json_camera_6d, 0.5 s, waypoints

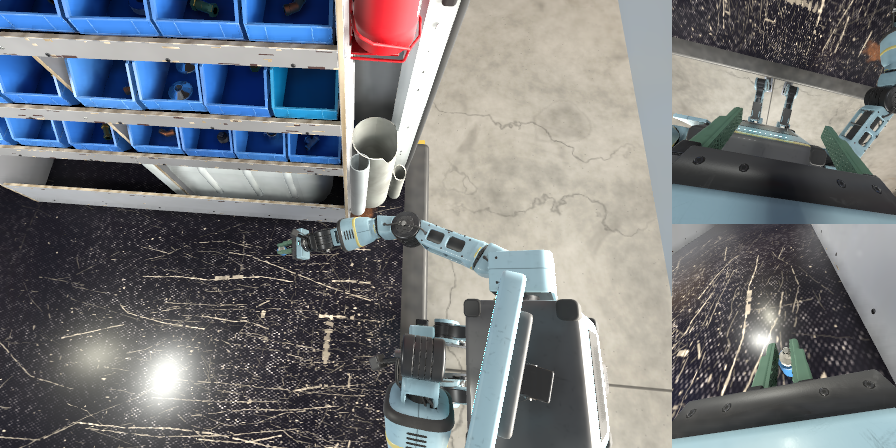R -213 96 1435, -84 20 51, -5 -95 30, 17. L 186 288 816, 20 31 93, 9 -95 30, 110. Camera 1448, -4 -30 -95
{"right": {"position": [-0.213, 0.096, 1.435], "rotation": [-0.541, -0.225, -0.810, -0.045, -0.954, 0.295], "gripper": 0.017}, "left": {"position": [0.186, 0.288, 0.816], "rotation": [-0.976, -0.023, 0.214, 0.087, -0.951, 0.295], "gripper": 0.110}}

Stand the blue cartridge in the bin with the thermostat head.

{"right": {"position": [-0.213, 0.092, 1.425], "rotation": [-0.538, -0.231, -0.811, -0.037, -0.954, 0.297], "gripper": 0.000}, "left": {"position": [0.187, 0.288, 0.815], "rotation": [-0.976, -0.023, 0.214, 0.087, -0.951, 0.295], "gripper": 0.110}}
